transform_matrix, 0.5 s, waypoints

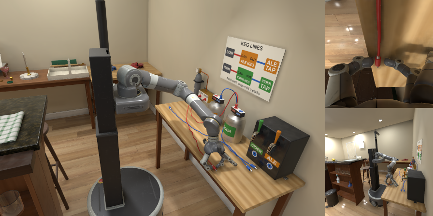R 478 -381 765, 4 -30 -95, 100 2 3, 25, tips 0 -25 157, 30 125 157, 0 24 160, -30 122 159. Base. Camera -102 -1112 1610, 28 84 -47, 95 -30 4
matrix: -0.011 0.999 0.037 0.478 0.955 0.022 -0.295 -0.381 -0.296 0.032 -0.955 0.765; gripper: 0.025; thumb: 0.000 -0.025 0.157; index: 0.030 0.125 0.157; middle: 0.000 0.024 0.160; ring: -0.030 0.122 0.159
base: 0.000 0.000 0.000

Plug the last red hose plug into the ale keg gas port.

matrix: -0.024 0.999 0.044 0.479 0.954 0.036 -0.296 -0.380 -0.298 0.035 -0.954 0.762; gripper: 0.015; thumb: 0.000 -0.021 0.158; index: 0.030 0.124 0.157; middle: 0.000 0.017 0.160; ring: -0.030 0.125 0.156
